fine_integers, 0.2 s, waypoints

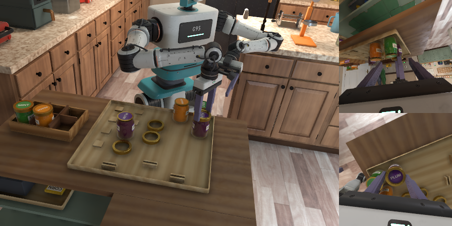R 488 -218 1008, 0 0 -100, 25 -97 0, 71. L 411 -84 1047, 39 -79 -47, 89 45 0, 95. Base. Camera 1176 -938 1636, -66 52 -54, 58 81 8
48771,-21790,100809,31163,3903,-16,7115,41117,-8366,104657,11186,18109,-6776,9547,0,0,0

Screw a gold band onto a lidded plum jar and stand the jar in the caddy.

48753,-21794,100810,31307,-2525,-19,6275,41115,-8355,104669,11359,18031,-6850,9547,8,0,-1
